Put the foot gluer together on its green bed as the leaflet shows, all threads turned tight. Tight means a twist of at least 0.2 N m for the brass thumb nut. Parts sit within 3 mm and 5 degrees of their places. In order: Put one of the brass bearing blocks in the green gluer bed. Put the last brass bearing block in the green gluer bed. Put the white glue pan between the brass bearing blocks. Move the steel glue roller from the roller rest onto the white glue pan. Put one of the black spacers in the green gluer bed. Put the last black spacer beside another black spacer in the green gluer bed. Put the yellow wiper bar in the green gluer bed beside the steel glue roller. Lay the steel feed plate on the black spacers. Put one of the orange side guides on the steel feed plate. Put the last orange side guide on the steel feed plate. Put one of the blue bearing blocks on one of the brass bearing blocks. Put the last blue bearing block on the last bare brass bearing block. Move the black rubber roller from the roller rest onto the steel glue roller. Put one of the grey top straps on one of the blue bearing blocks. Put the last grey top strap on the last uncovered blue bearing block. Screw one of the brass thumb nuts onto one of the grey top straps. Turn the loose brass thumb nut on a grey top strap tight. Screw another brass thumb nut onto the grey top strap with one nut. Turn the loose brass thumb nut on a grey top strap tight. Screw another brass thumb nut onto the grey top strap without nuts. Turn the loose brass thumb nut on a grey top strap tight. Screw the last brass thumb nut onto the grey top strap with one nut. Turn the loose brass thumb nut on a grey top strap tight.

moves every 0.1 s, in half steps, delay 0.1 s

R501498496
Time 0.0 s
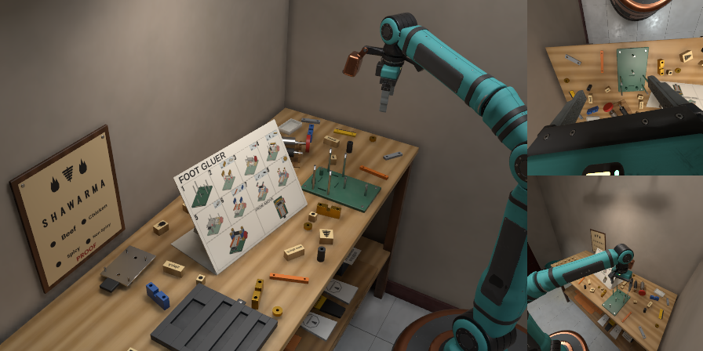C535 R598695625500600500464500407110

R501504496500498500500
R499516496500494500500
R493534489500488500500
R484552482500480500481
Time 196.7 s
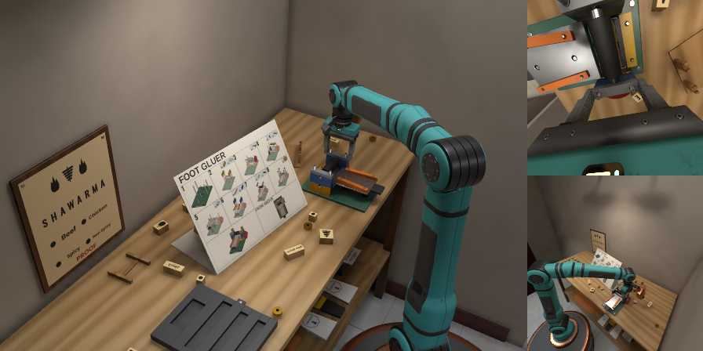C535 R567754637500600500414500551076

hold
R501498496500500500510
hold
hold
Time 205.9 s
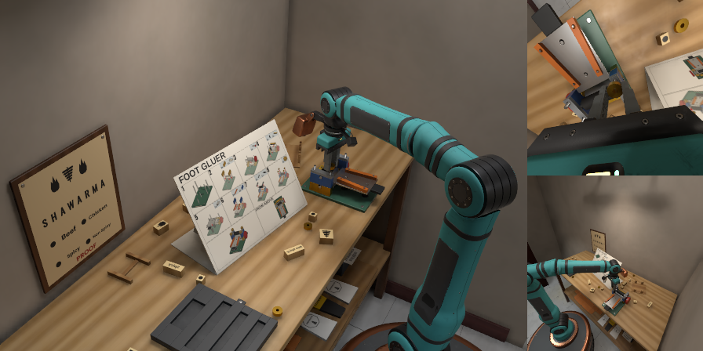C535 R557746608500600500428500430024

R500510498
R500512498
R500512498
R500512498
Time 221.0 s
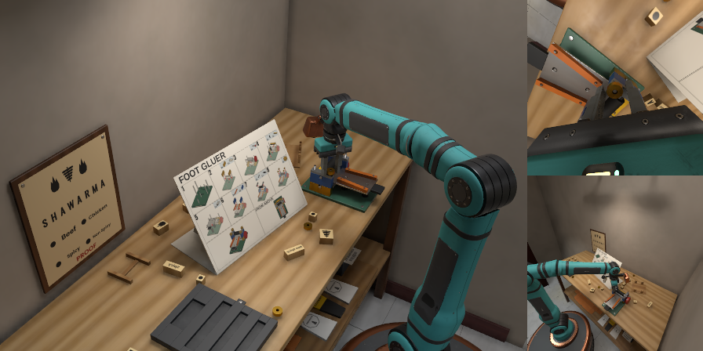C535 R558751608500600500410500456036

R500496498500440500500
hold
hold
hold
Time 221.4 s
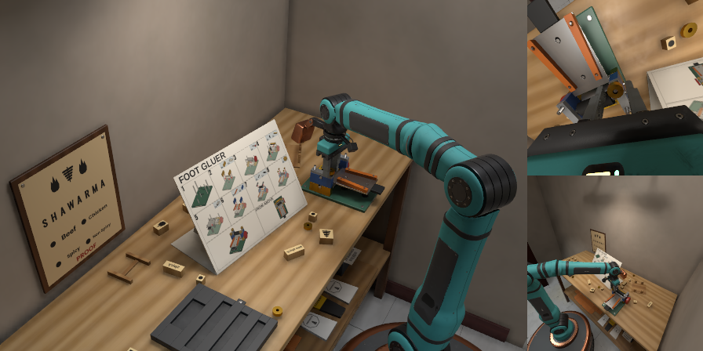C535 R558751608500600500432500427036

R500498498500502500478
hold
hold
R502498498
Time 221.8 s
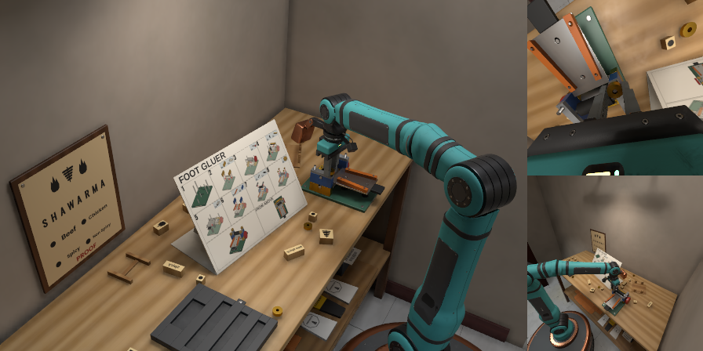C535 R557751608500600500432500427024

R502498498500506500500
R502498498500544500500
R502498498500586500500
R502498498500614500500
R502498498500622500500
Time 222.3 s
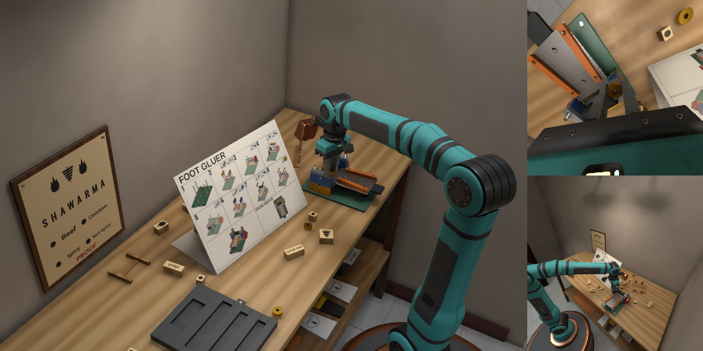C535 R557751608500600500416500445024

R502498498500624500500
R500498498500624500500
R500498498500624500500
R500498498500624500500
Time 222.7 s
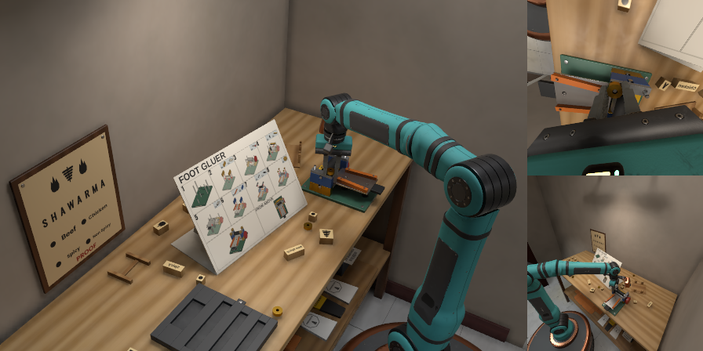C535 R558751608500600500402500520024

R500498498500624498500
R500498498500624498500
R500498498500624500500
R500498500500626500500
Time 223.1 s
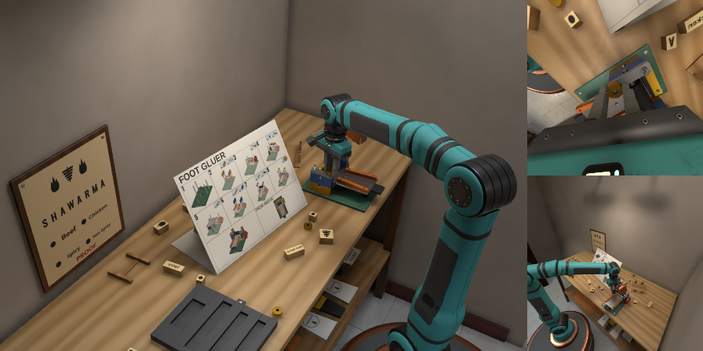C535 R558751608500600500444500583024

R498498500500626500500
R498498500500624500500
R498498500500624500500
R498498500500618500500
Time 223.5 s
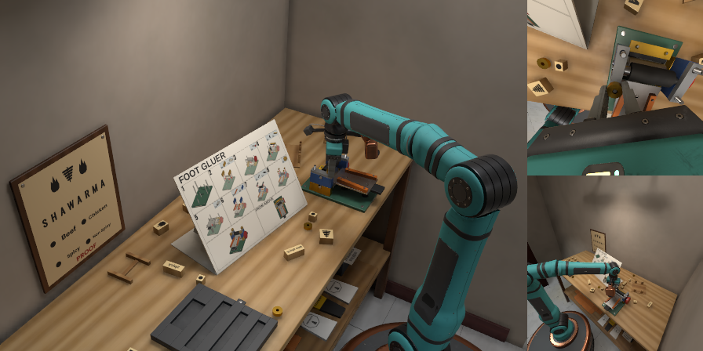C535 R558751608500600500520500598024

R498498502500582500500
R500498502500540500512
hold
hold
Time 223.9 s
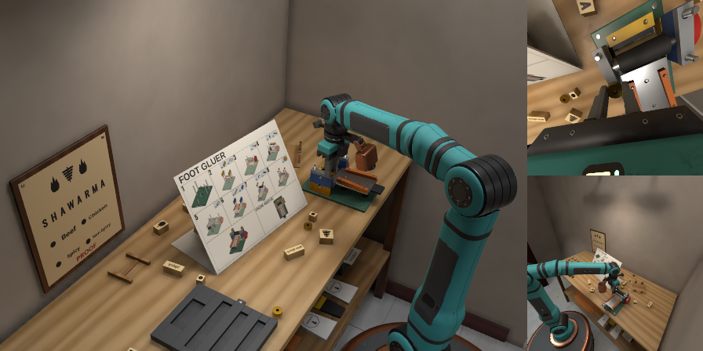C535 R558751608500600499568500573029

R500496498
R501496496502492500500
R501496496500456500500
R501498496500414500500
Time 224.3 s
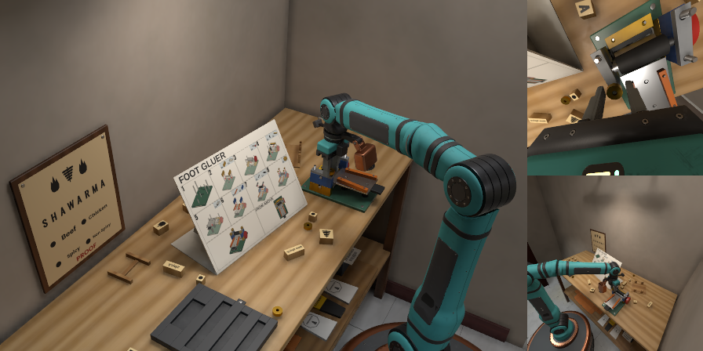C535 R557751608500600500568500573036

R500498498500386500500
R502498498500376500500
R502498498500376500500
R500498498500376500500
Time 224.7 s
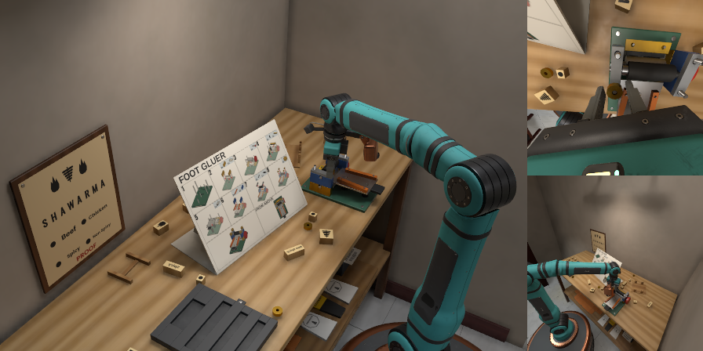C535 R557751608500600499513501599036

R500498498502376500500
R500496498502374500500
R502496498500374500500
R500498498500376500500
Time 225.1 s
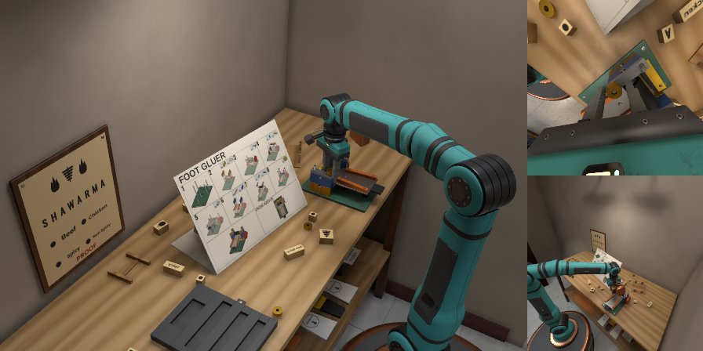C535 R558751608501600500439500579036

R500498498500376502500
R501498496500376502500
R503496496500376500500
R502498498500376500500
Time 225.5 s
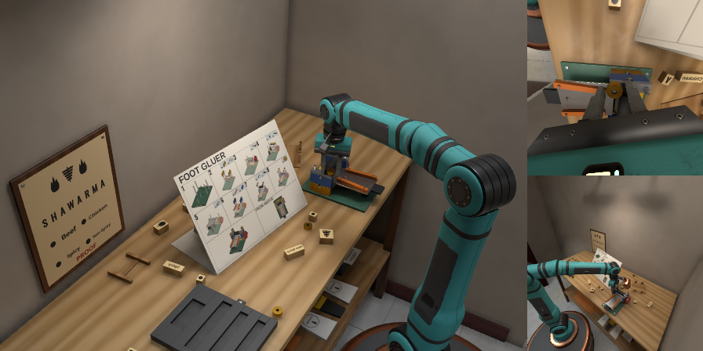C535 R557751608500600500401500513036

R502498498500376500500
R500498498500382502500
R500498498500418502500
hold
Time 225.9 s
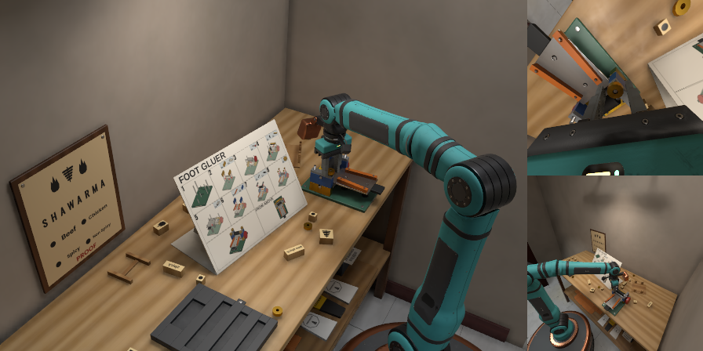C535 R558751608501600500420501440036

hold
hold
hold
R500496498500500500478
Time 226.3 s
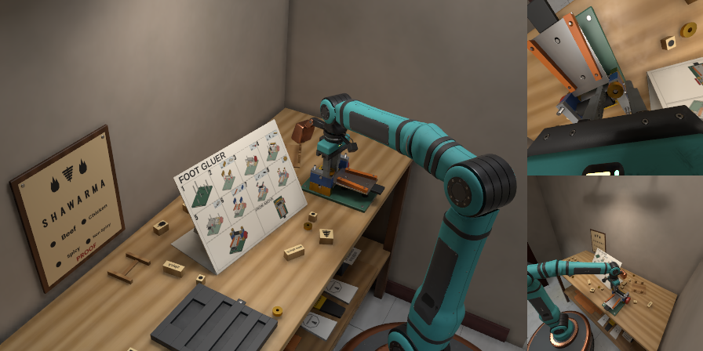C535 R558751608500600500432500427036

hold
hold
hold
R502498498500524500500
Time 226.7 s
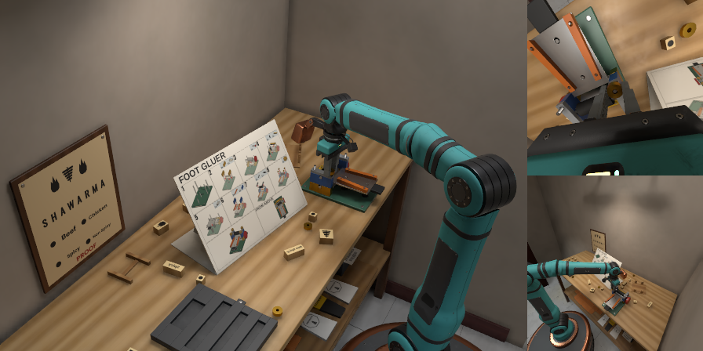C535 R557751608500600500432500427024

R502498498500566500500
R502498498500602500500
R502498498500620500500
R502498498500624498500
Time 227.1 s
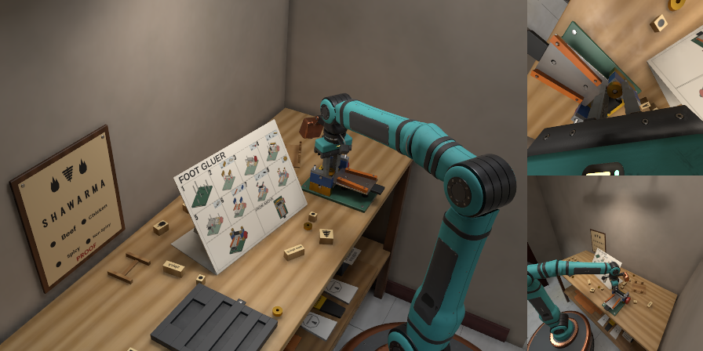C535 R557751608500600499408500462024

R502498498500624498500
R500496498500624498500
R500496498500624498500
R500496498500624498500
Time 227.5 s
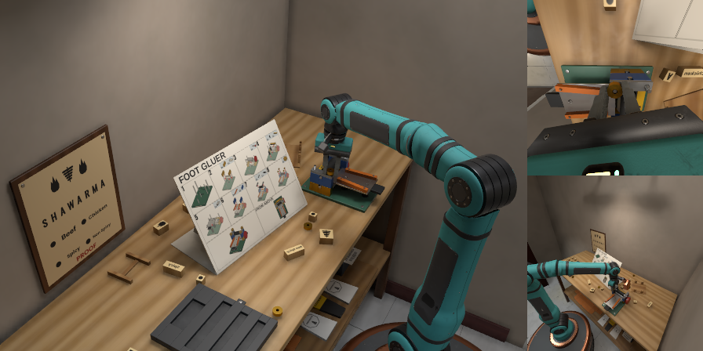C535 R558751608500600500412500547024

R500496498500624498500
R500496498500624498500
R500496500500624500500
R500496500500624500500
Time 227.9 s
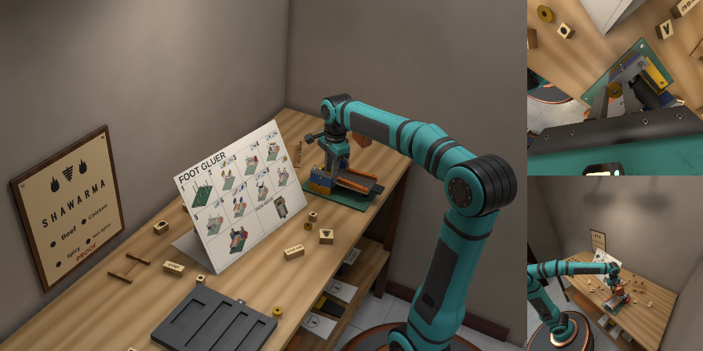C535 R558751608500600500462500592024

R498496500500626500500
R498496500500626500500
R498496500500624500500
R498496500500600500500
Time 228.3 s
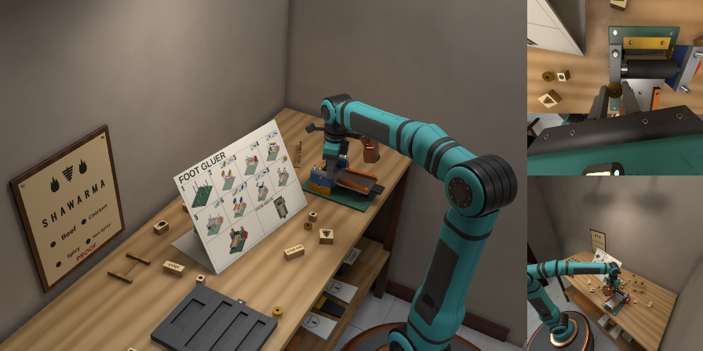C535 R558751608500600500539500592024

R500496502500560500500
R500496502500524500512
hold
hold
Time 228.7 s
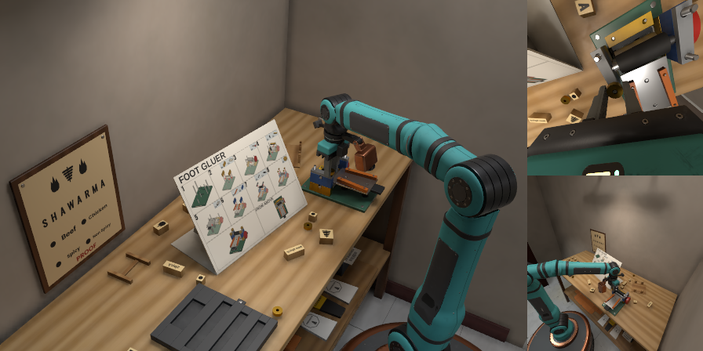C535 R558751608500600500569500572036

hold
R501498496502474500500
R501498496500434500500
R500498498500398500500
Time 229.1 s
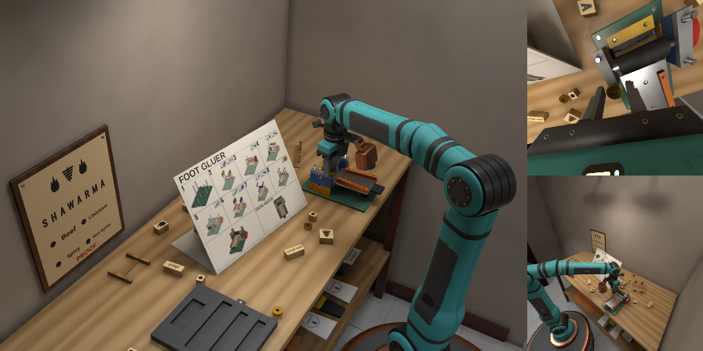C535 R558751608500600500562500578036

R500498498500380500500
R500498498500376500500
R501496496500376500500
R502496498500376500500
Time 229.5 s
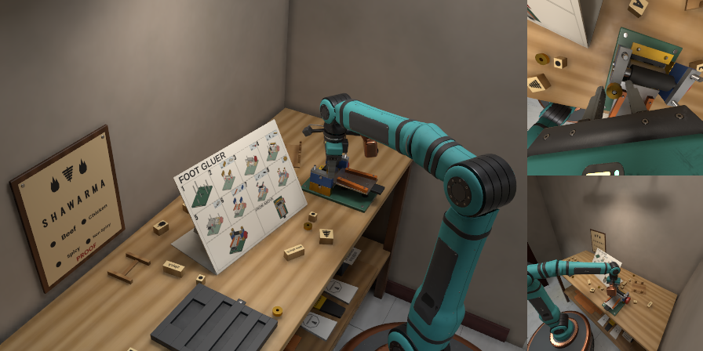C535 R557751608500600500494501600036

R502498498500374500500
R502498498500374500500
R500498498500376502500
R500496498500376502500
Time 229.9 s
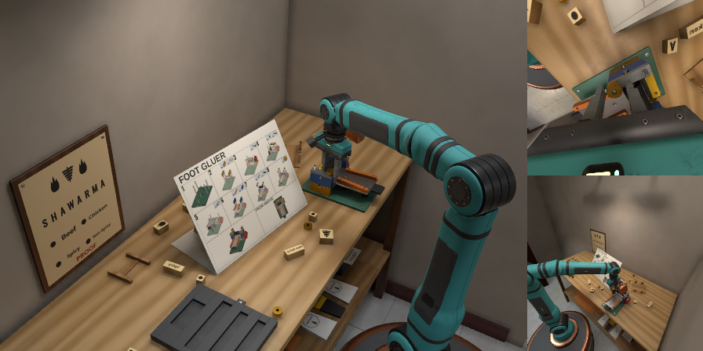C535 R558751608501600499425501566036

R500498498502376502500
R500498498502376500500
R501498496500376500500
R502498498500376500500
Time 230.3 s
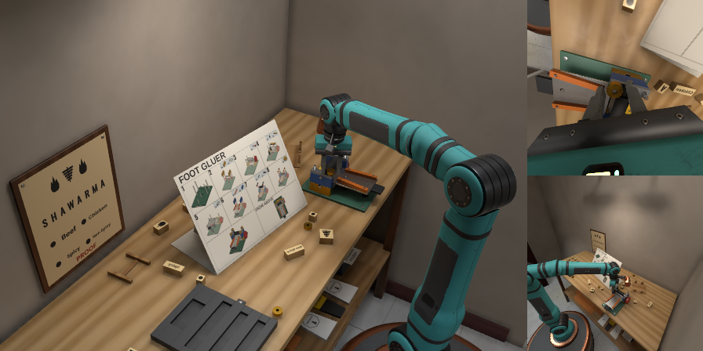C535 R557751608501600500400501494036

R502498498500376502500
R502496498500398502500
R500496498500440500500
R500498498
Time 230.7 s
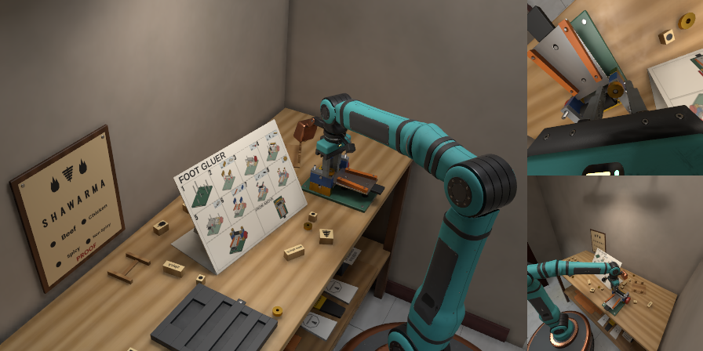C535 R558751608500600500428500430036

R500498498500496500500
hold
hold
R500498498500500500478
hold
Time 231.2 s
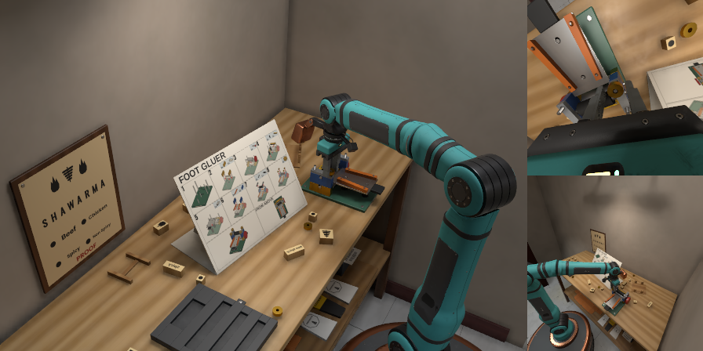C535 R558751608500600500432500427036

hold
R502498498
R502498498500524500500
R502498498500566500500
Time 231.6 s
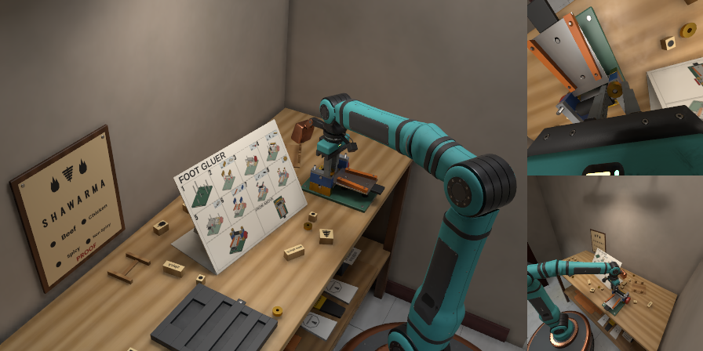C535 R557751608500600500432500427024

R502498498500602500500
R502498498502620500500
R502498498502624500500
R500498498502624500500
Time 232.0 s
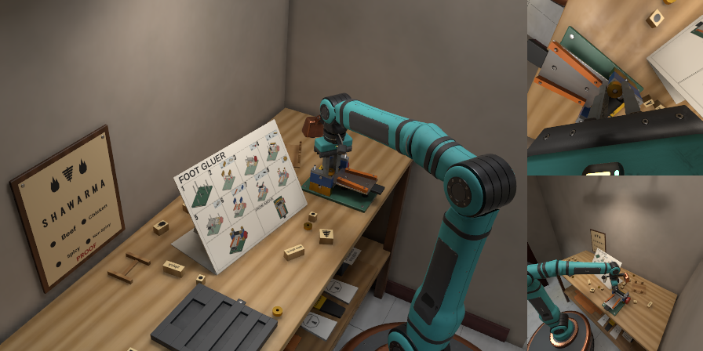C535 R558751608500600500402500480024

R500498498500624500500
R500498498500624500500
R500498498500624500500
R500498498500624500500
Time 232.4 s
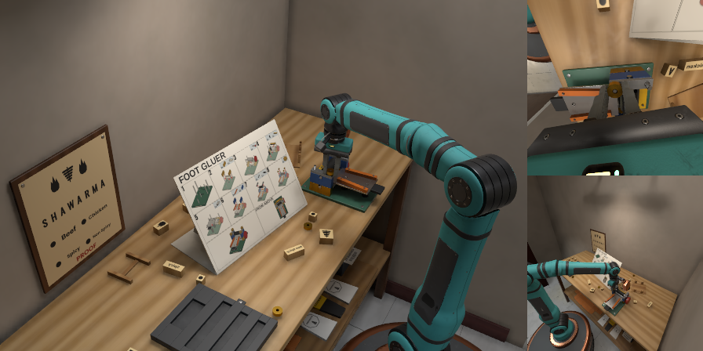C535 R558751608500600500412500547024

R500498498500626500500
R500498500500626500500
R500498500500624500500
R498498500500624500500
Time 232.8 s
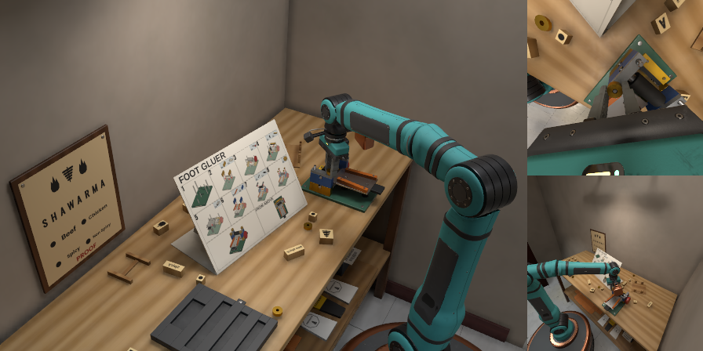C535 R558751608500600500481500598024

R498498500500624500500
R498496500500624500500
R498496500500602500500
R500496502500560500500
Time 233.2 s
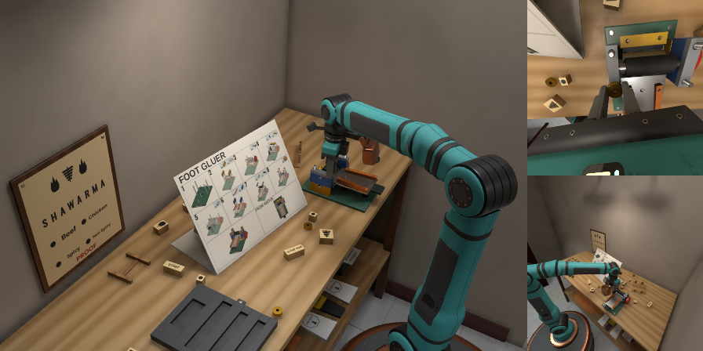C535 R558751608500600500547500588024

R500496502500524500512
hold
hold
hold
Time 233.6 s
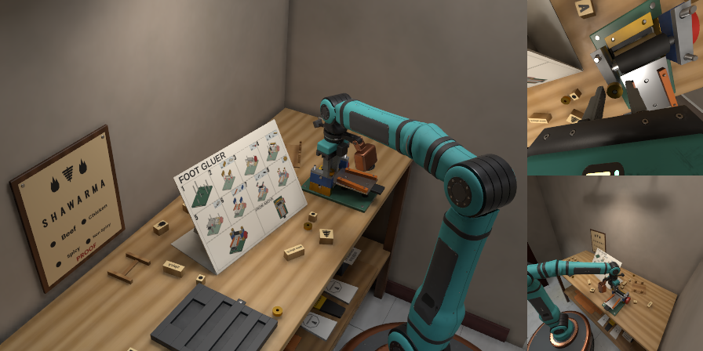C535 R558751608500600500569500572036

R501498496500474500500
R501498496500434500500
R500498498500398500500
R500498498500380500500
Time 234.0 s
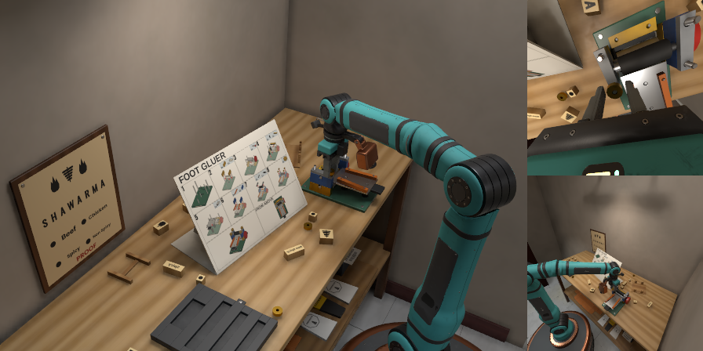C535 R558751608500600499557500582036

R500498498500376500500
R500498498500376500500
R502498498502376500500
R502498498502374502500
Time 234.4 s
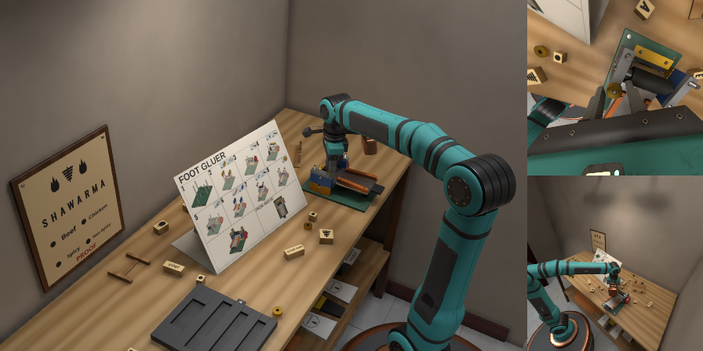C535 R557751608501600499484501599036

R503496496500374502500
R500496498500376500500
R500498498500376500500
R500498498500376500500
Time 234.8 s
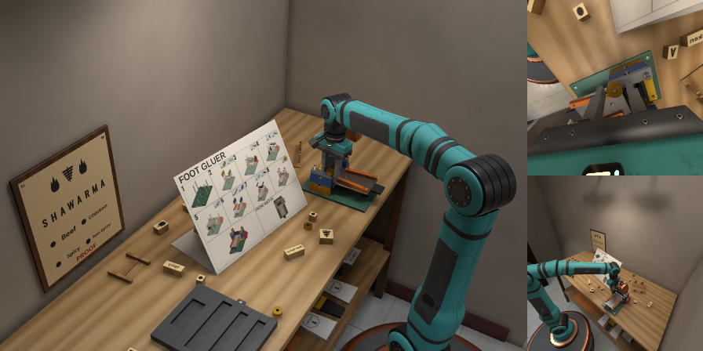C535 R558751608500600499419501558036

R503498496500398500500
R500498498502440500500
hold
hold
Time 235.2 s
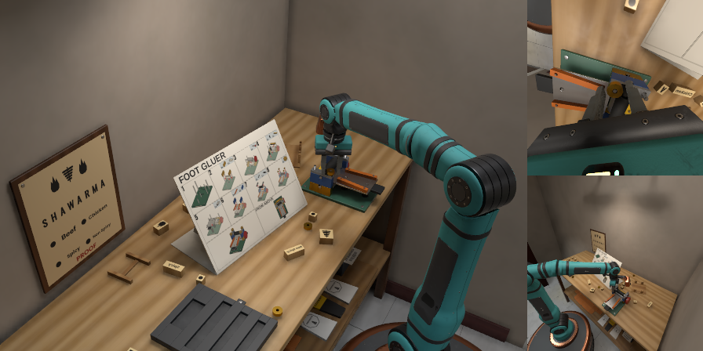C535 R558751608501600500400501498036

hold
R502496498500502502478
hold
R502496498500500500500
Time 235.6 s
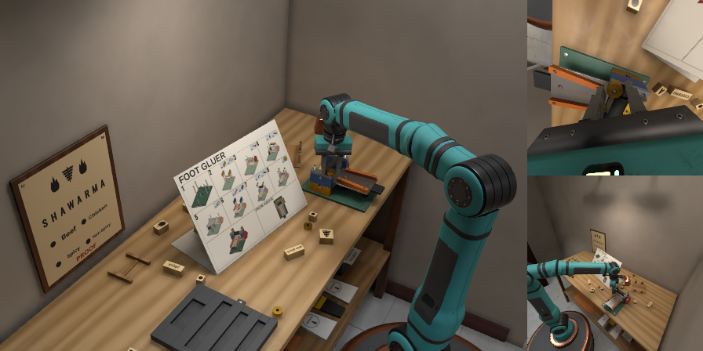C535 R557751608500600500400500497025

hold
R500498498500506500500
R500498498500544500500
R500498498500586500500
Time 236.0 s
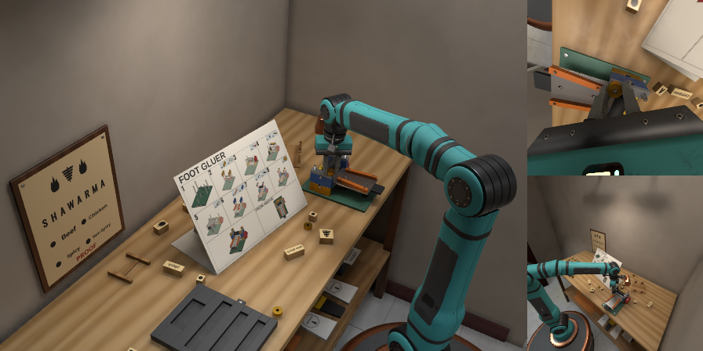C535 R558751608500600500400500505024

R500498498500614500500
R500496498500622500500
R500496498500624500500
R500496498500624500500
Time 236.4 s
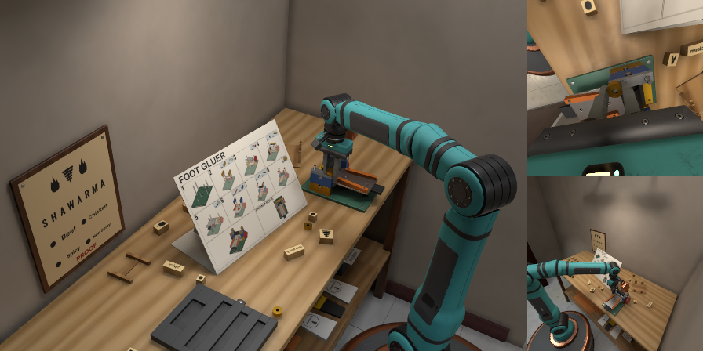C535 R558751608500600500429500571024

R498496498500624500500
R498496498500624500500
R498496500500626500500
R498496500500626500500
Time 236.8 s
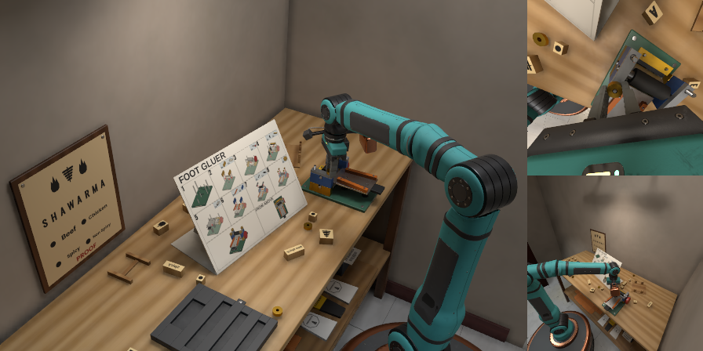C535 R558751608500600500490500599024

R498496500500626500500
R498496500500618500500
R498496502502580500500
R498496502502540500512
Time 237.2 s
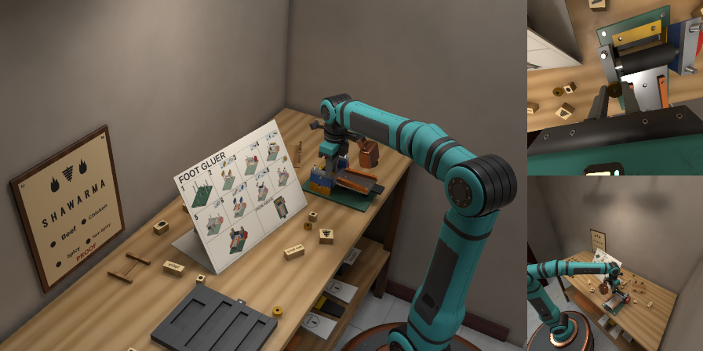C535 R558751607501600499565500576024

hold
hold
hold
R503498496500492500500
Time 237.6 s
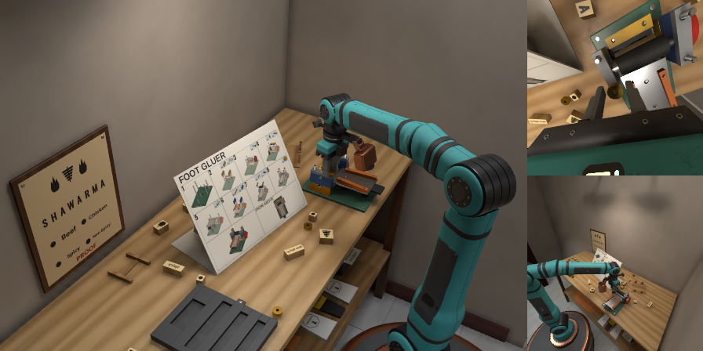C535 R557751608501600500569500573036

R502498498500456500500
R502498498500414500500
R500498498500386500500
R500498498500376500500
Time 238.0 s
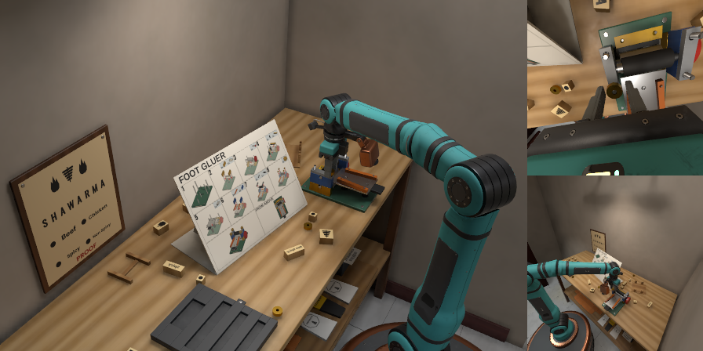C535 R558751608500600500541500591036

R500498498500376500500
R500496498500376500500
R501496496500376500500
R501498496500374500500
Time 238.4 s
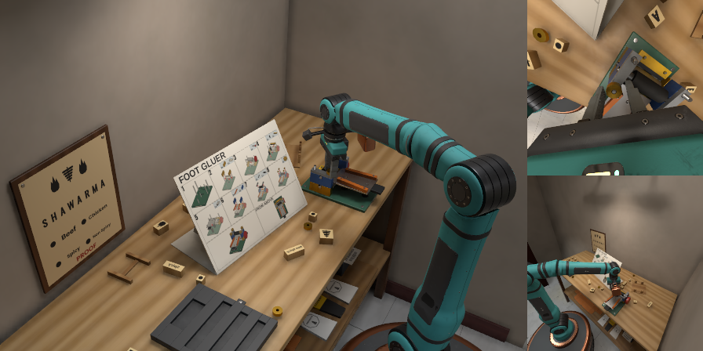C535 R557751608500600500465501594036

R502498498500374500500
R502498498500376500500
R502498498500376502500
R500498498500384502500
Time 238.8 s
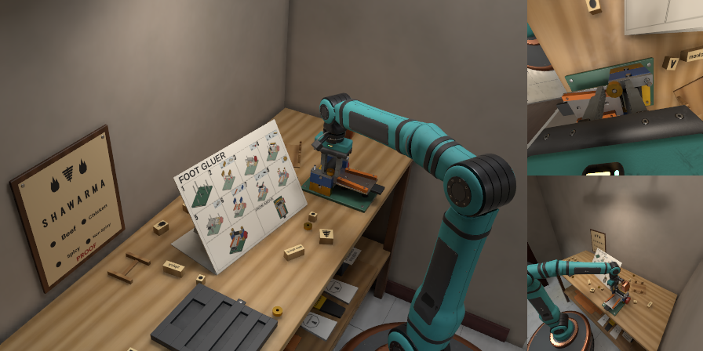C535 R558751608501600500409501541036

R500496498500420502500
R500496498502460500500
hold
R503498496500498500478
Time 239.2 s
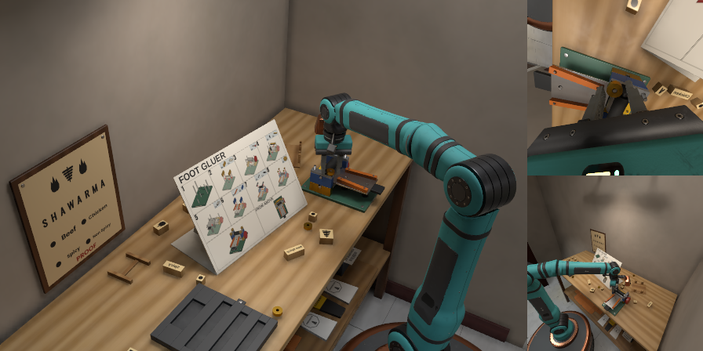C535 R557751608500600500400500497036

hold
hold
hold
R500498498500508500500
